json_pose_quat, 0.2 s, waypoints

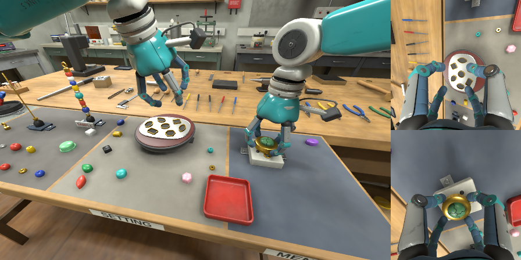R 490 6 40, -1 1 -100, -59 81 1, 54, tips 0 -33 122, 35 0 123, 0 34 122, -33 0 122. L 424 231 151, 41 -5 -91, -46 -87 -16, 56, tips 0 34 123, 34 0 123, 0 -34 123, -34 0 123. Base. Head 26 35. Camera 155 38 281, 73 35 -58, 44 -90 0
{"right": {"position": [0.490, 0.006, 0.040], "rotation": [0.004, 0.309, -0.951, -0.006], "gripper": 0.054, "thumb": [0.000, -0.033, 0.122], "index": [0.035, 0.000, 0.123], "middle": [0.000, 0.034, 0.122], "ring": [-0.033, 0.000, 0.122]}, "left": {"position": [0.424, 0.231, 0.151], "rotation": [0.028, -0.945, 0.249, -0.209], "gripper": 0.056, "thumb": [0.000, 0.034, 0.123], "index": [0.034, 0.000, 0.123], "middle": [0.000, -0.034, 0.123], "ring": [-0.034, 0.000, 0.123]}, "base": [0.000, 0.000, 0.000], "head": [0.451, 0.618]}

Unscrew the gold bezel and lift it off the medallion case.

{"right": {"position": [0.491, 0.006, 0.040], "rotation": [0.007, 0.071, -0.997, -0.004], "ring": [-0.034, 0.000, 0.122]}, "left": {"rotation": [0.027, -0.945, 0.249, -0.209], "thumb": [0.000, 0.035, 0.123], "index": [0.035, 0.000, 0.123], "middle": [0.000, -0.035, 0.123], "ring": [-0.035, 0.000, 0.123]}, "head": [0.449, 0.618]}
